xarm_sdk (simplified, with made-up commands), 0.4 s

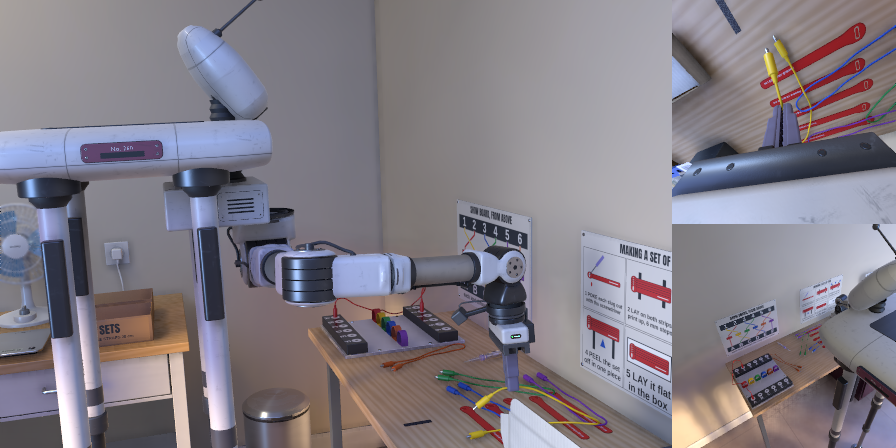R 633 -338 109, 6 -4 -100, 24 97 -3, 2. Base. Camera 43 -1409 608, 24 96 -16, 97 -25 -5
arm.set_servo_cartesian([632.9, -337.6, 108.8, -178.5, 3.8, 166.2])
arm.set_gripper_position(13)
base.move(0.0, 0.0, 0.0)

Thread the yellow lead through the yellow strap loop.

arm.set_servo_cartesian([625.6, -323.7, 229.0, -175.9, 9.5, 166.8])
arm.set_gripper_position(0)
base.move(0.0, -0.1, 0.0)
